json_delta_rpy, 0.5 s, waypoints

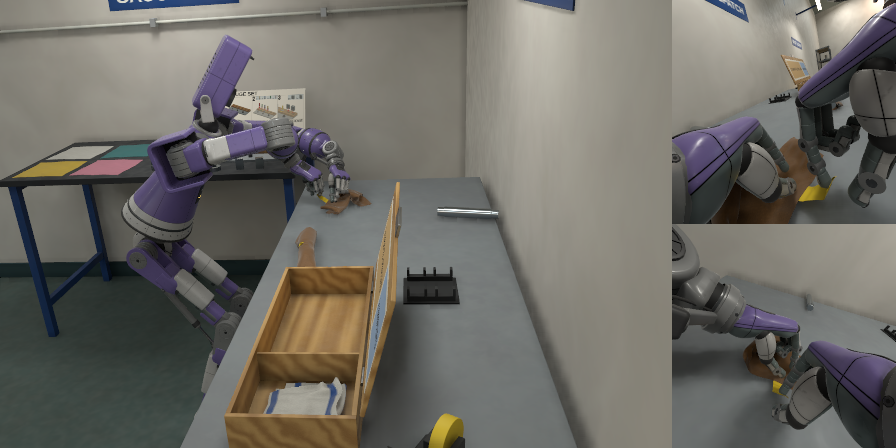R 441 111 899, 8 23 -97, 94 -35 0, 6, tips 15 32 124, 15 62 125, 7 43 74, -10 40 66. L 511 93 879, -15 -47 -87, -55 77 -32, 3, tips 16 -34 124, 15 -61 125, 6 -44 75, -10 -41 66. Base. Camera 795 -2041 1628, -12 92 -37, 99 11 -6

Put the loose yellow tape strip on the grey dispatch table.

{"right": {"position": {"x": -6.2, "y": 1.5, "z": 4.1}, "grip": 0.05, "thumb": {"thumb_x": 0.1, "thumb_y": -0.5, "thumb_z": 0.4}, "index": {"index_x": 0.3, "index_y": -0.1, "index_z": -0.2}, "middle": {"middle_x": -0.1, "middle_y": 0.4, "middle_z": -0.6}, "ring": {"ring_x": 0.0, "ring_y": 0.2, "ring_z": -0.4}}, "left": {"position": {"x": -0.4, "y": 1.9, "z": -5.9}, "rotation": {"roll": 0.3, "pitch": 0.0, "yaw": -0.1}, "grip": 0.18, "thumb": {"thumb_x": -8.1, "thumb_y": 14.1, "thumb_z": 1.0}, "index": {"index_x": -0.4, "index_y": 0.4, "index_z": -0.4}, "middle": {"middle_x": -0.1, "middle_y": 0.0, "middle_z": -0.3}, "ring": {"ring_x": 0.0, "ring_y": -0.1, "ring_z": 0.0}}, "base": {"forward": 0.0, "left": -0.1, "turn_left": 0.0}}
